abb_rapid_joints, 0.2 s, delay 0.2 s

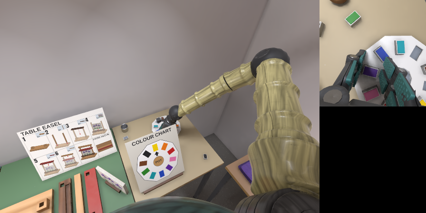R joints 100 48 35 104 81 21 7, 696 -295 37, 22 28 -93, 77 -63 0, 41. Torso joints 812. Base. Camera 126 -33 885, 66 -28 -69, -39 -92 0
MoveAbsJ [100.0,48.4,34.6,103.8,81.2,21.2,6.6], vmax, fine, tool0;
g_MoveTo 40.9;
Set_torso [812.2];
Set_base [0.0,0.0,0.0];

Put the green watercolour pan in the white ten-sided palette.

MoveAbsJ [100.1,48.5,34.6,103.9,81.5,21.3,6.4], vmax, fine, tool0;
g_MoveTo 37.9;
Set_base [0.2,0.0,0.0];
